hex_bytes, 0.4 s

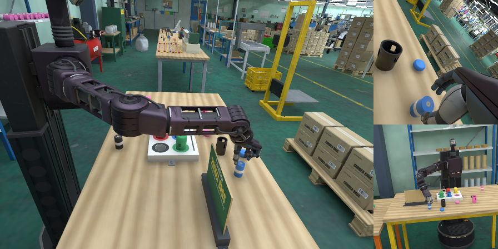R 210 414 537, 0 100 0, 81 0 59, 41, tips 13 12 104, 20 66 105, 6 65 105, -8 34 55, -18 33 50. Base. Camera 1343, 3 48 88, 100 -7 0

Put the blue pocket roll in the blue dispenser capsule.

8027FD899800800800A5180182A8018007B68018007B4800800800800800800800800800800
